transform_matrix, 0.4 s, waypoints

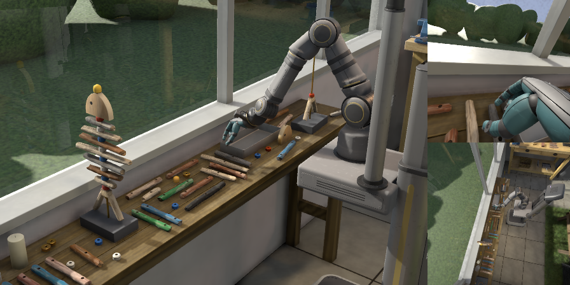R 506 104 83, 34 40 -85, 77 -64 0, 20, tips 13 17 104, 13 62 106, 5 37 62. Base. Camera -594 1654 957, 54 -73 -42, -80 -60 0
matrix: 0.545 0.766 0.341 0.506 0.651 -0.643 0.404 0.104 0.528 0.002 -0.849 0.083; gripper: 0.020; thumb: 0.013 0.017 0.104; index: 0.013 0.062 0.106; middle: 0.005 0.037 0.062
base: 0.000 0.000 0.000

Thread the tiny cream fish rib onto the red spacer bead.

matrix: 0.177 0.978 0.113 0.530 0.827 -0.210 0.521 0.254 0.533 0.001 -0.846 0.065; gripper: 0.019; middle: 0.005 0.036 0.061
